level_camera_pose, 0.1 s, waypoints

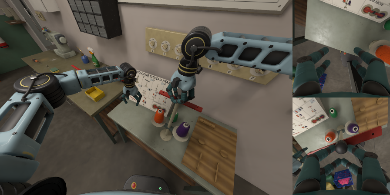R 133 313 281, 0 100 0, 58 0 -82, 23, tips 19 -19 131, 19 20 131, -19 6 126, -19 -6 126. L -90 483 415, 0 100 0, 97 0 -25, 59, tips 19 37 131, 19 -38 131, -19 -37 131, -19 37 131. Base. Camera 731, 0 74 68, 100 0 0
R533578320500600500558500418023t500500500i500500500m500500500r500500500 L478621354500600500597500475059t500500500i500500500m500500500r500500500 B500500500

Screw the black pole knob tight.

R533578325500600499459499409009t500517494i500473488m500489495r500511495 L478621354500600500597500475058m500501499
